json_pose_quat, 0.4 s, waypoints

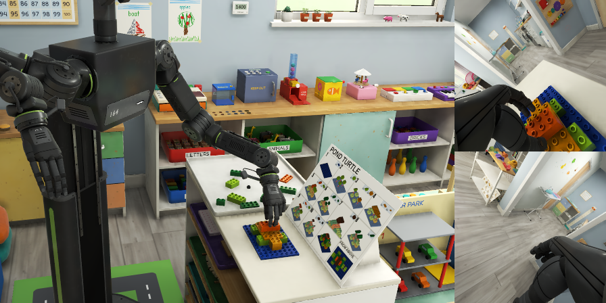R 278 -442 421, -1 0 -100, 92 -39 -1, 81, tips 13 -10 103, 18 89 104, 3 90 105, -11 90 102, -24 88 86. L 512 218 68, 8 -9 -99, -67 73 -12, 41, tips 12 -12 104, 20 -66 105, 6 -66 105, -8 -34 55, -18 -33 50. Base. Camera 1013 -1094 910, -42 82 -40, 88 47 5
{"right": {"position": [0.278, -0.442, 0.421], "rotation": [0.002, -0.833, -0.553, 0.003], "gripper": 0.081, "thumb": [0.013, -0.010, 0.103], "index": [0.018, 0.089, 0.104], "middle": [0.003, 0.090, 0.105], "ring": [-0.011, 0.090, 0.102], "little": [-0.024, 0.088, 0.086]}, "left": {"position": [0.512, 0.218, 0.068], "rotation": [0.023, -0.363, 0.930, -0.058], "gripper": 0.041, "thumb": [0.012, -0.012, 0.104], "index": [0.020, -0.066, 0.105], "middle": [0.006, -0.066, 0.105], "ring": [-0.008, -0.034, 0.055], "little": [-0.018, -0.033, 0.050]}, "base": [0.000, 0.000, 0.000]}

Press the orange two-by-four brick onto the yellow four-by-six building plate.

{"right": {"position": [0.277, -0.442, 0.421]}, "left": {"position": [0.513, 0.220, 0.085], "rotation": [0.057, -0.360, 0.920, -0.143], "little": [-0.017, -0.033, 0.050]}}
